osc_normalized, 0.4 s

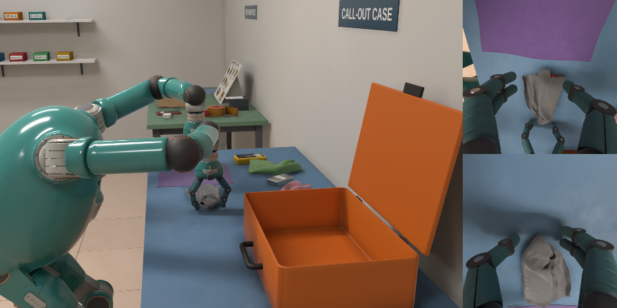R 492 -64 823, 0 -1 -100, -100 0 0, 64, tips 0 -41 146, 12 40 147, -12 40 147. L 470 153 904, 0 0 -100, 100 1 0, 74, tips 0 46 145, 12 -45 147, -12 -45 147. Base. Camera 346 -1591 1419, 13 95 -27, 99 -14 -1

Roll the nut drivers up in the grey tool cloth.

[0.000, 0.001, -0.038, 0.000, 0.000, 0.000, -0.03, 0.000, 0.000, 0.000, 0.000, 0.000, 0.000, 0.000, 0.000, 0.000, 0.000, 0.000, 0.000, 0.000, 0.000, 0.000, -0.19, 0.000, 0.000, 0.000, 0.000, 0.000, 0.000, 0.000, 0.000, 0.000, 0.000, 0.000, 0.000]
